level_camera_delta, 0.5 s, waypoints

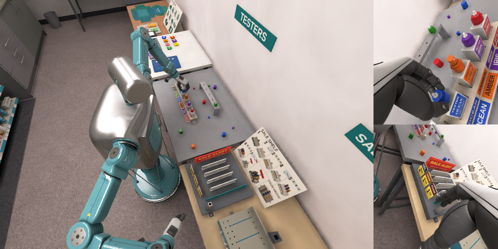R -74 926 54, 0 100 0, 54 0 84, 96, tips 15 -12 123, 21 106 124, 4 106 125. L -47 1012 1030, 1 100 1, -97 1 23, 19, tips 15 -28 124, 24 -63 126, 6 -63 125. Base. Camera 1114, -2 83 56, 100 2 0

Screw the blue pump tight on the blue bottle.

R501500500500500500500 L501502498499541501485t501483494i498511496m500506498 B499500500
